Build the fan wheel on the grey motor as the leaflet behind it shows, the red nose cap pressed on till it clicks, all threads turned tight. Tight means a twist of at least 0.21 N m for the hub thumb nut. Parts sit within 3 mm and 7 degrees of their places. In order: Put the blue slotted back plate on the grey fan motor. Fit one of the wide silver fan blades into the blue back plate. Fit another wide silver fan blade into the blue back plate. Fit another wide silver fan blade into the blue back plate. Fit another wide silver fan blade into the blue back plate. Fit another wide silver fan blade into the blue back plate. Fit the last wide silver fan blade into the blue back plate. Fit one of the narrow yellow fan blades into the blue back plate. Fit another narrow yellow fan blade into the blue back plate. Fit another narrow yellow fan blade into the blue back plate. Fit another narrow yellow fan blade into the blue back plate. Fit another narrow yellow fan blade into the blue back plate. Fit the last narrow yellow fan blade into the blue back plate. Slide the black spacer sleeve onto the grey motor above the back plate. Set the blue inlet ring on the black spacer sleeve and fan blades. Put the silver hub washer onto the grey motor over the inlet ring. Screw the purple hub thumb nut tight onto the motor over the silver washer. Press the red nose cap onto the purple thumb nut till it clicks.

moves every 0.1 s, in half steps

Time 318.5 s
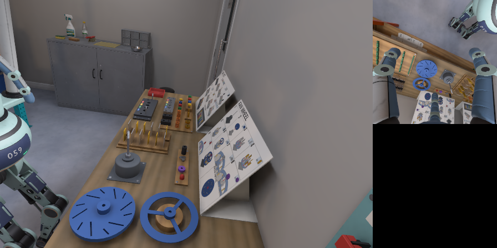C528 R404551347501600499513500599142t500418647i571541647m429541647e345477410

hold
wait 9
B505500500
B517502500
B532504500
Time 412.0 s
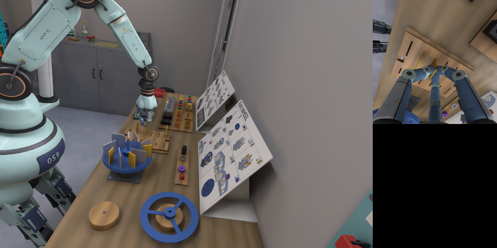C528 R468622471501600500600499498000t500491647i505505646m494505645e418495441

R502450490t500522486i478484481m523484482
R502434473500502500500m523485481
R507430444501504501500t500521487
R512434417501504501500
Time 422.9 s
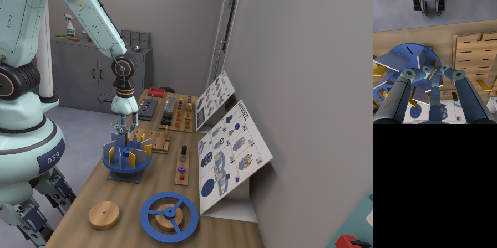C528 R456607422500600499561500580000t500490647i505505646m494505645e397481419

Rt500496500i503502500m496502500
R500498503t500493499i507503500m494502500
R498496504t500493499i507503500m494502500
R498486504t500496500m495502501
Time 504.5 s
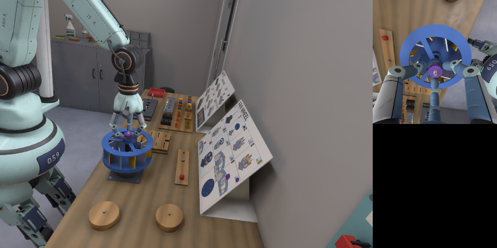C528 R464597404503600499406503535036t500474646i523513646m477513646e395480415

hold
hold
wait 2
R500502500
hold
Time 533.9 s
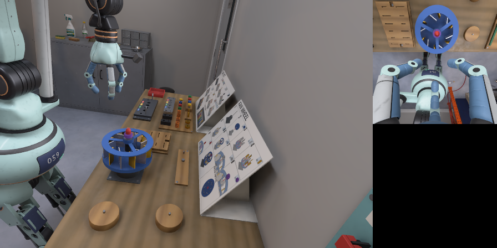C528 R447562407501600500447500415059t500462647i532519647m467519647e364475420

hold
hold
hold
hold
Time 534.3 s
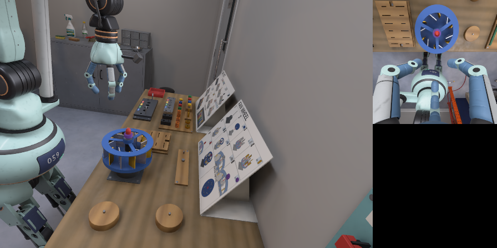C528 R447562407501600500447500415059t500462647i532519647m467519647e364475420

hold
hold
hold
hold
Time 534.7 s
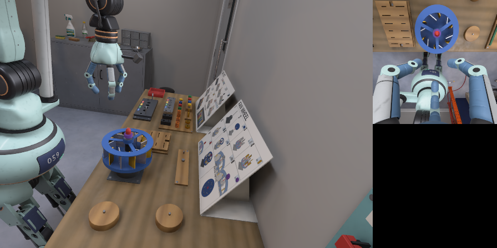C528 R447562407501600500447500415059t500462647i532519647m467519647e364475420

done
